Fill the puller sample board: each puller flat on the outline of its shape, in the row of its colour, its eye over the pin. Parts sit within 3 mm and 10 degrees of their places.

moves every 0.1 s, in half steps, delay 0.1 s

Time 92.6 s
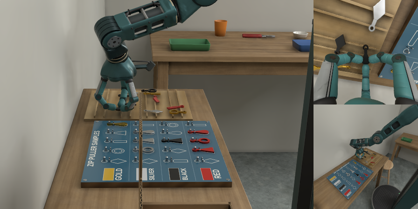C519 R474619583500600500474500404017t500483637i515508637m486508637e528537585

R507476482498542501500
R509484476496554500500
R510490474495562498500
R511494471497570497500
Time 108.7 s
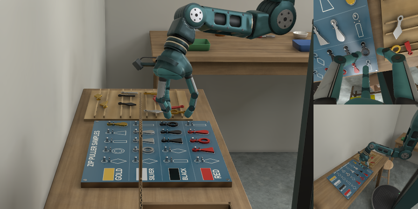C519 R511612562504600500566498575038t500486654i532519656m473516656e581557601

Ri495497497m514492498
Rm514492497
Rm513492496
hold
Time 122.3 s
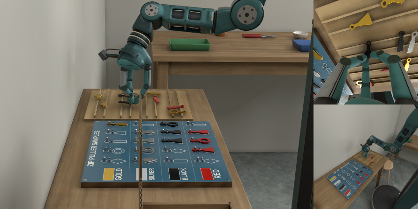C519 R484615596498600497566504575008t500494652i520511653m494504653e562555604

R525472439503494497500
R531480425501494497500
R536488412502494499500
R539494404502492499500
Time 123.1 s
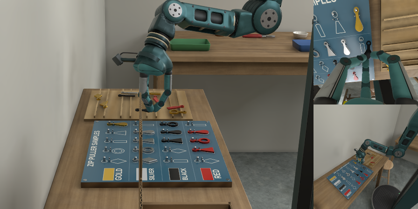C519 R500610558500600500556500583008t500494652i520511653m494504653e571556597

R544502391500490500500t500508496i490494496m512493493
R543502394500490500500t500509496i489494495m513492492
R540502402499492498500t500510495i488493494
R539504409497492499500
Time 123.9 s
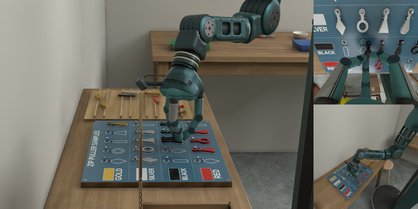C519 R515613520500600501547499588008t500494653i520511653m494504653e567554585

R504504489
hold
R500500500498500501500
hold
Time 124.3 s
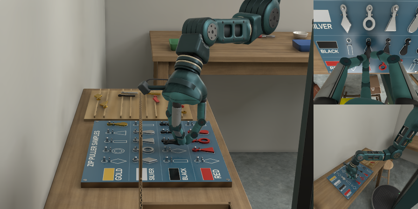C519 R516614519500600501546500589008t500494652i520511653m494504654e567554584

hold
R498504501
R498512501
R498516501
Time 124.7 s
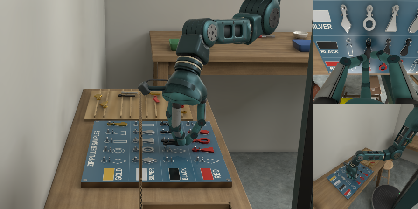C519 R515615519500600500546500589008t500494652i520511653m494504654e567554585

R500518500
R500514500
R500510500
hold
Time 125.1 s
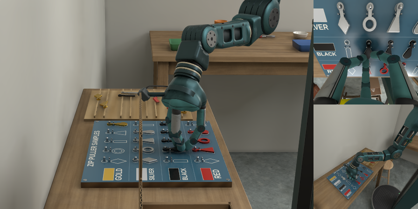C519 R515618519500600500546500589008t500494652i520511653m494504654e566554584

hold
hold
Rt500500499i503502500m499501500
hold
Ri503502500
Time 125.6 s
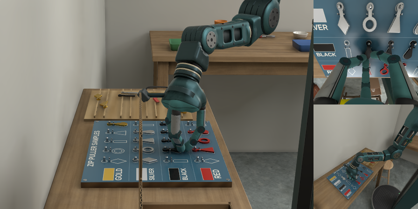C519 R515618519500600500546500589011t500493652i521512652m492505654e566554584

Rm501500499
hold
Ri499500500
Rm502499498
hold
Rm502499498
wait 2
R500492500
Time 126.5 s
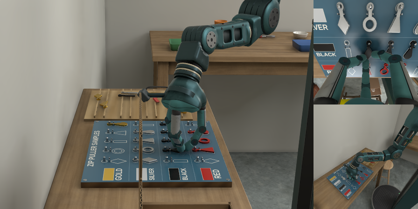C519 R515618519500600500546500589011t500493652i522513652m492505652e566554584

R499484503
R495476518500498500500
R488472538499496498500
R482476558499494498500
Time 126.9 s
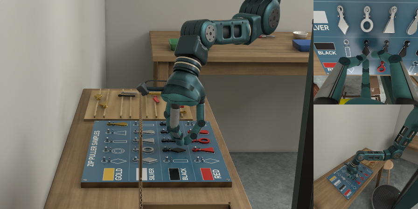C519 R514614523500600500545500589011t500493652i522513652m492505652e567555587

R478482573500494500500m503499499
R473490588500492500500
R469494599500490500500
R466496607500488500500
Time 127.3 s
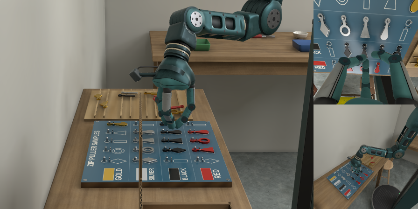C519 R508611544500600499539501592011t500493652i522513652m492505653e570556594

R463498615500486500500
R462500622502486499500
R461502626502486499500
R459500630502484499500
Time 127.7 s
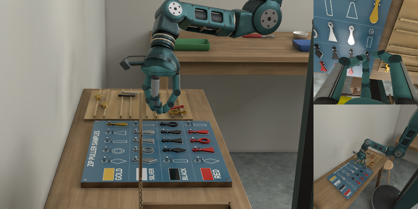C519 R500611567501600499530501595011t500493652i522513652m492505653e570556599

R459500630502484499500
R458500628503486501500
R460502627503486501500
R461500624502486499500
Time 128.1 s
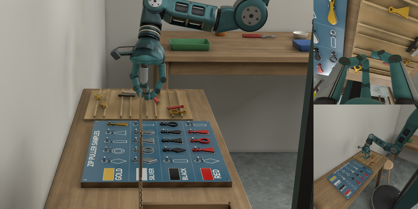C519 R492611595500600499519501598011t500493652i522513652m492505653e560555604

R462500617502488499500
R466502607503490501500
R470504596503490501500
R474508581503492501500
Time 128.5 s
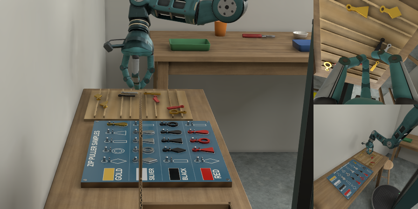C519 R484611619500600499511501599011t500493652i522513652m492505653e548550614

R479510566502494499500
R485508546502496499500
R491506528
R497504512502498499500
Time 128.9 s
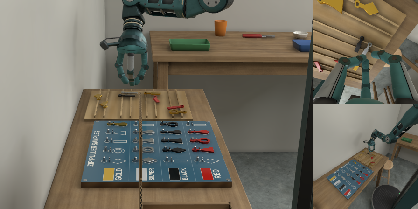C519 R481613630500600500508500600011t500493652i522513652m492505653e541545620

hold
hold
hold
Rt500489501i491495500
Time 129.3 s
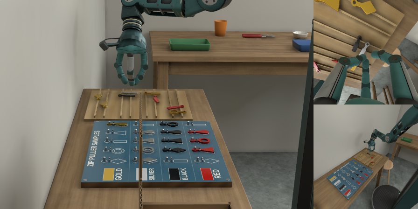C519 R481613630501600500507500600011t500493652i522513652m492505653e541545620

Rt500486500i492495501
Ri491495501
Rt500494500i489494498
hold
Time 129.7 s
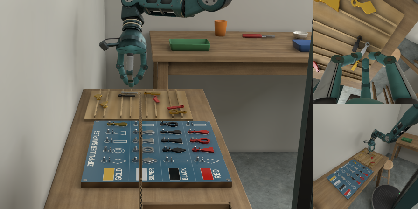C519 R481613630501600500507500600011t500479652i511507653m494503652e541545620

hold
hold
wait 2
R498508501501500502500
R499514503
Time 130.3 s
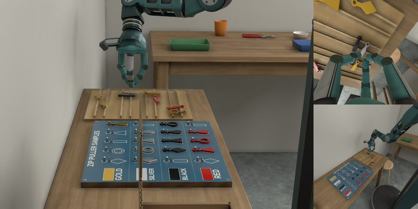C519 R481614630500600500507500600009t500478652i508505652m494504652e541545620

R499518503
R498518501
R500516500
R500510500
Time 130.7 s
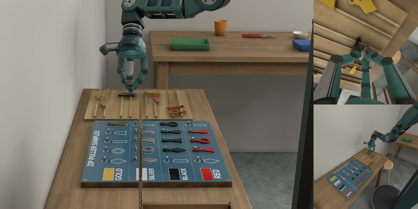C519 R481618630500600500507500600009t500478652i508505652m494504652e540544620

R500504500
hold
hold
Rt500505500i496498500m502499501
R499500498
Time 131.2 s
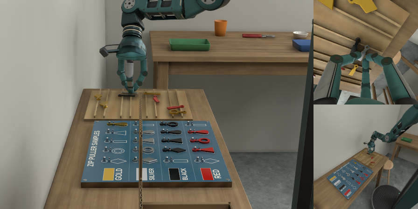C519 R481618630500600501507500600008t500479652i508504653m494504652e540544621

Rt500505500
R501500497t500505500
R501500497t500505500
R499500498498500501500t500505500
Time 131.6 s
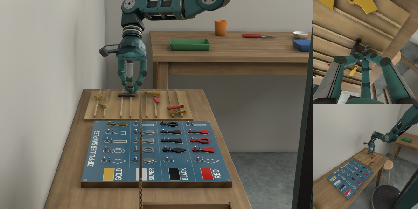C519 R481618630500600501507500600003t500486652i507504654m494504654e540544620

Rt500505500
Rt500501499i496498498m504498498
Rt500504497i492495495m508495495
Rt500507496i488493493m512493493
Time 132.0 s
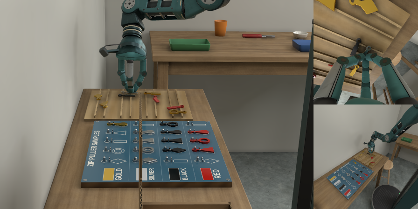C519 R481618630500600500507500600002t500488652i507504654m494504654e540544620

Rt500509495i486492491m514492491
R500498500
R500492500
R501484497t500509496
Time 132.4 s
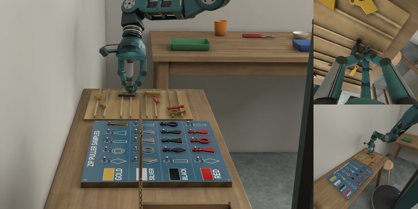C519 R480618630500600500507500600001t500487652i506504653m494503653e540544620

R504476485
R508472468
R512476447500498500500
R513482431500496500500
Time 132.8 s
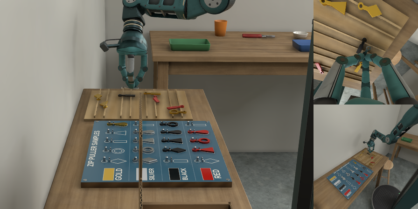C519 R482612623499600500506500600001t500487653i506504653m494503653e544547616

R516490417500496500500
R517494405500496500500
R520498397497496499500
R521500393497494499500
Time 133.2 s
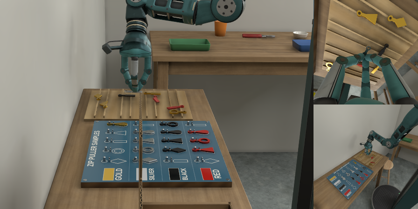C519 R486611603500600500503500600001t500487653i506504653m494503653e551551608

R520500391500494500500
R521500393500496500500
R520502397498496501500
R518506407498496501500
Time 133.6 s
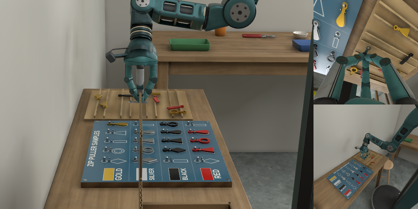C519 R491611577500600500499500600001t500487653i506504653m494503653e556553600

R515508419500496500500
R514512433
R509512450498498501500
R507510471
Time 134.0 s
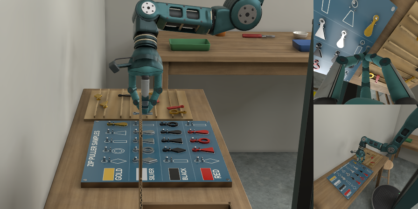C519 R493613565500600500497500600001t500487653i506504653m494503653e557554596

R503504488
hold
hold
hold
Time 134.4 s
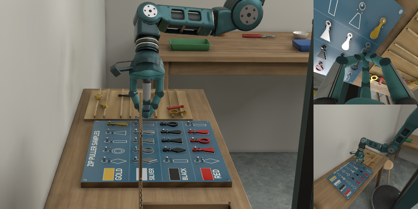C519 R493614563499600500497500600001t500487653i506504653m494503653e557554596

hold
R500508500500498500500
R500514500
R499518498500498500500
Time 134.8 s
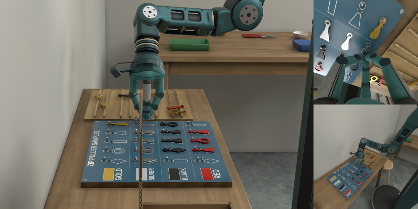C519 R493615563499600500496500600001t500487653i506504653m494503653e557554596

R500518500
R500514500
R500508500
R500504500
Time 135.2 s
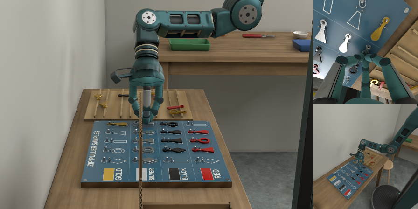C519 R493618563499600500496500600001t500487653i506504653m494503653e557553596

hold
hold
Rt500497500i501501500m498501500
hold
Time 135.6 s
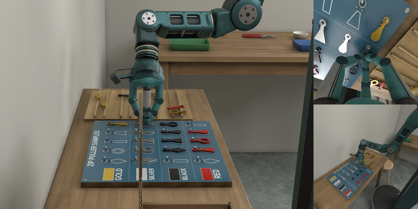C519 R493618563499600500496500600002t500487652i506504653m494504653e557553596

Rt500497500
Rt500496500i499500499m501500499
Rt500496500
Rt500496500i499499499
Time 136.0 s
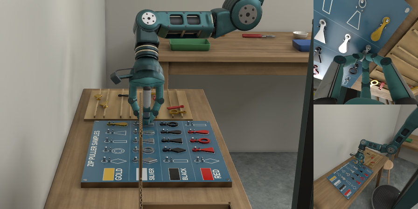C519 R493618563499600500496500600007t500482652i508504653m493504653e557553596

Rt500496500i498499498m502499498
hold
hold
hold
hold
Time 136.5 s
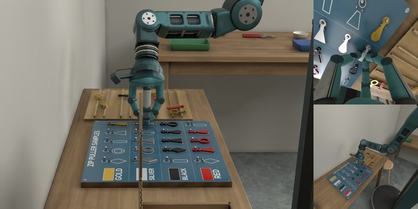C519 R493618563499600500496500600009t500478652i507504652m493504652e557553596

R500492500
R499484503
R495474519
R489468540499500498500
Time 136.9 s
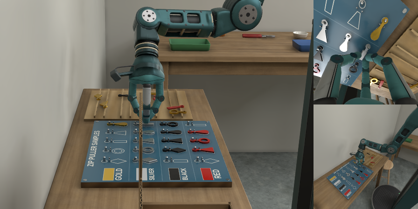C519 R493615565499600500496500600009t500478652i507504652m493504652e557554596

R484474564501502497500
R481484581
R476490596500502500500
R473494603500504500500
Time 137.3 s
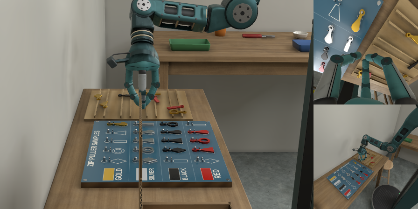C519 R489611582500600499497501600009t500478652i507504652m493504652e554553601

R473496608
R474500610502502499500
R475502607
R475504603501502502500
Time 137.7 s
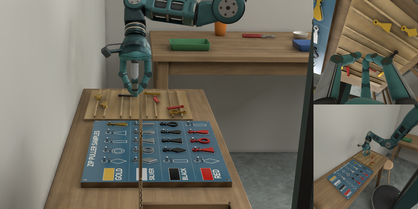C519 R483611605501600499499501600009t500478652i507504652m493504652e547550609

R478508590501504502500
R483510575
R488508551
R492506532502500499500
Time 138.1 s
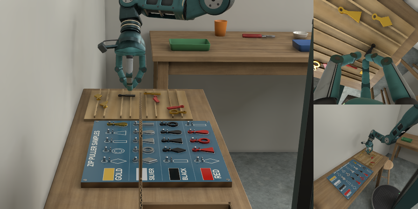C519 R479613621500600499501501600009t500478652i507504652m493504652e541546617

R496504515
hold
hold
hold
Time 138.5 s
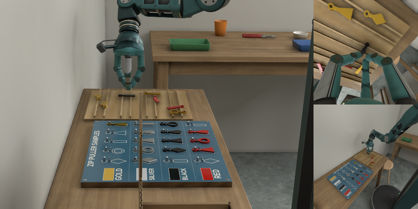C519 R479613623500600500501500600009t500478652i507504652m493504652e540545618

hold
R500508500
R498514501
R498518501
R498518501
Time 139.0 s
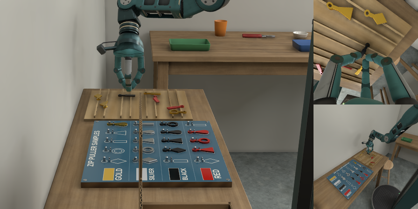C519 R479615624500600500500500600009t500478652i507504652m493504652e539544618

R500516500
R500510500
hold
hold
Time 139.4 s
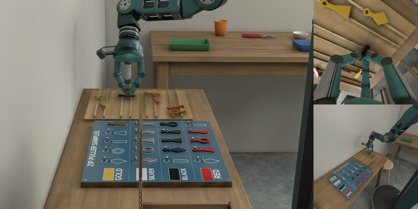C519 R479618624500600500501500600009t500478652i507504652m493504652e538544618

R500500500
hold
Rt500503500i499499501m501499501
Rt500505500i497498501m503498501
R499500498t500505500
Rt500505500
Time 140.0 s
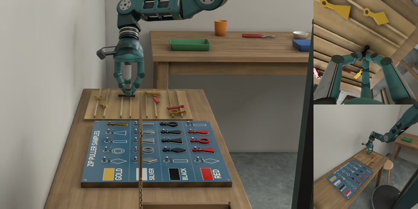C519 R479618624500600500501500600006t500482652i507504654m493504654e538544618

R501500497t500505500
Rt500505500
Rt500505500i497498498m503498498
Rt500505500
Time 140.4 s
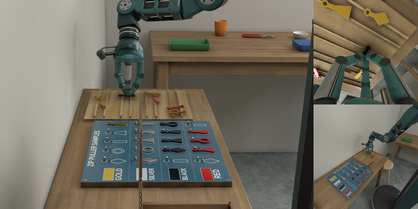C519 R479618623500600500501500600002t500488653i507504654m493504654e538544618

Rt500503498i493496496m507496496
Rt500506496i489494494m511494494
Rt500509494i485491491m515491491
hold
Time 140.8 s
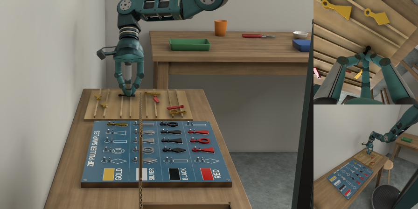C519 R479618623500600500501500600001t500488653i506504654m494504654e538544618

R500498500
R500492500
R500484496
R506476478
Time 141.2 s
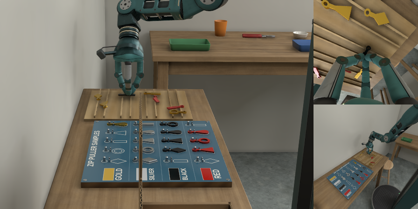C519 R479617623500600500501500600001t500488653i506503654m494503654e539544618

R512472458
R520478437
R524484420502500499500
R529490407502498499500
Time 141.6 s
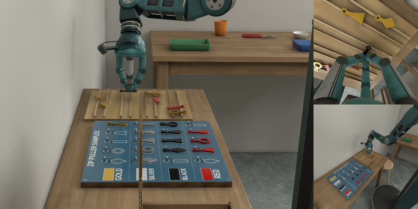C519 R482612613500600500501500600001t500488653i506503654m494503654e546549611

R531494397
R533496387
R535498382501498502500
R538500377
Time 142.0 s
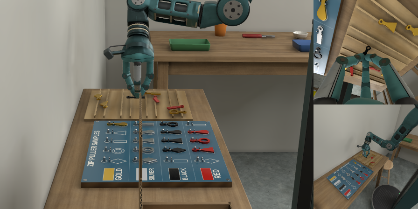C519 R489611589500600501500499600001t500488653i506503654m494503654e556553602

R537500375
R538500372
R538500372497498499500
R538500372
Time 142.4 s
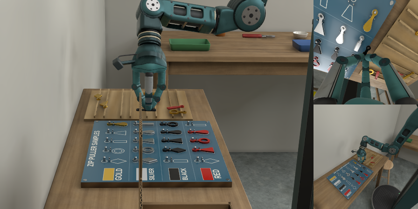C519 R497611562500600502499498600001t500488653i506503654m494503654e561554595

R537500375
R534502378
R532502383498498501500
R531502390
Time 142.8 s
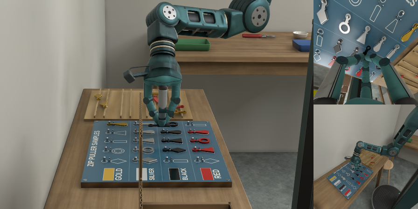C519 R505611535500600502498498600001t500488653i506503654m494503654e560553586

R529504402
R524508415497500499500
R520510430
R514510452
